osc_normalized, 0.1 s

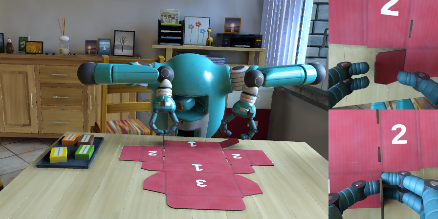R 452 -112 45, 34 2 -94, 3 -100 0, 0, tips 0 -10 129, 12 5 130, -12 5 130. L 427 169 39, 4 -22 -98, 3 -98 22, 38, tips 0 28 130, 12 -27 131, -12 -27 131. Base. Camera 1584 -83 422, -97 -2 -24, -3 100 3

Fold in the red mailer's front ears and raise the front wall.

[0.000, 0.000, 0.000, 0.000, 0.000, 0.000, 1.00, 0.000, 0.000, 0.000, 0.000, 0.000, 0.000, 0.000, 0.000, 0.000, -0.003, 0.000, -0.032, -0.024, 0.026, 0.008, 0.40, 0.000, 0.000, 0.000, 0.000, 0.000, 0.000, 0.000, 0.000, 0.000, 0.000, 0.000, 0.000]
